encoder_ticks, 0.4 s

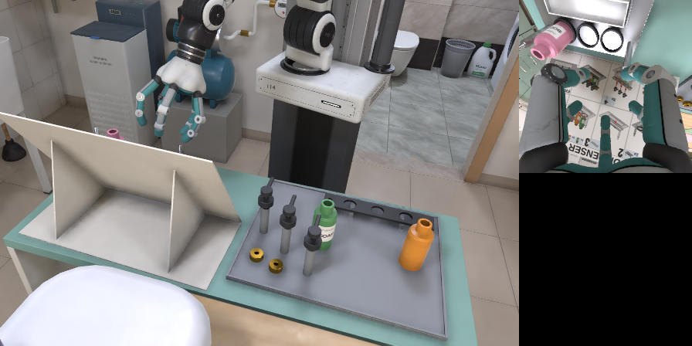R joints 11 2 129 0 21 -69, 552 -98 172, 46 -9 -88, 50 85 17, 83, tips 0 -50 146, 47 -15 147, 29 40 147, -29 40 147, -47 -15 146. Torso joints 693. Base. Camera 1134 447 634, -71 -38 -60, -50 86 5
2178,2075,3513,2052,2287,1263,83,0,-50,146,47,-15,147,29,40,147,-29,40,147,-47,-15,146,693,0,0,2048

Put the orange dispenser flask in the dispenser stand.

2012,2012,3583,2056,2255,1431,84,0,-49,147,47,-15,147,29,41,147,-30,41,147,-48,-15,146,693,0,0,2048
